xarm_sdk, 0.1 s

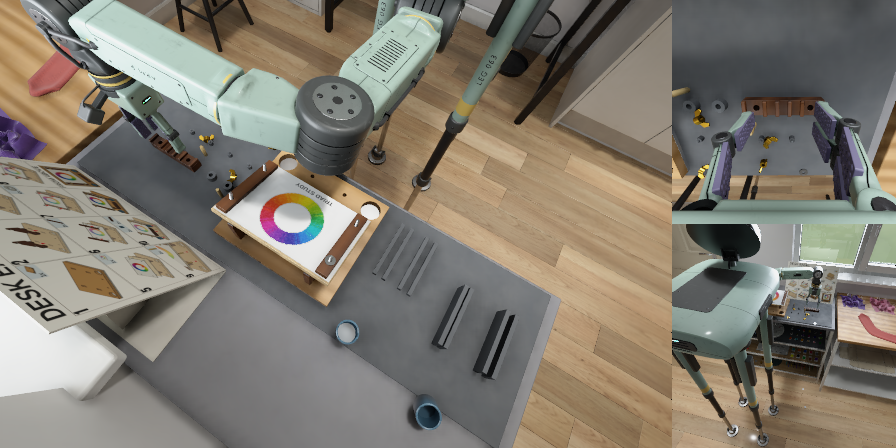R 660 -323 857, 0 0 -100, 3 -100 0, 70. Base. Camera 804 170 1375, -34 -18 -92, -57 82 5
arm.set_servo_cartesian([660.5, -323.3, 857.2, -180.0, 0.0, 1.6])
arm.set_gripper_position(498)
base.move(0.0, 0.0, 0.0)

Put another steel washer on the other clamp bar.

arm.set_servo_cartesian([660.3, -323.2, 835.7, -180.0, 0.0, 1.5])
base.move(-0.1, -0.1, 0.0)
